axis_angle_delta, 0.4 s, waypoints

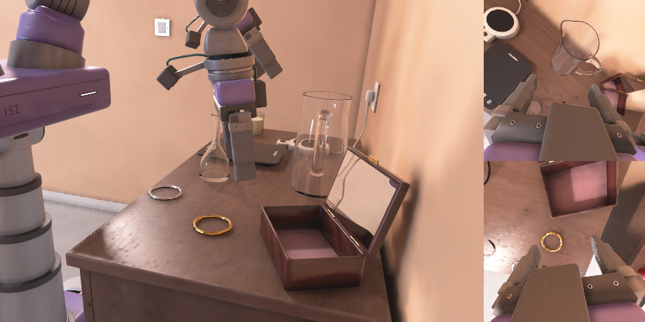R 552 -111 141, 14 6 -99, 40 -92 0, 94. L 535 132 252, 59 20 -78, 49 -86 14, 94. Camera 681 -634 324, -22 92 -32, 97 25 6

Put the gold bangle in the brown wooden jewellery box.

right position: -4.4 2.9 -5.1; rotation: -0.37 0.93 0.01 2.3
left position: -4.0 7.6 1.9; rotation: 0.59 0.63 -0.50 8.5
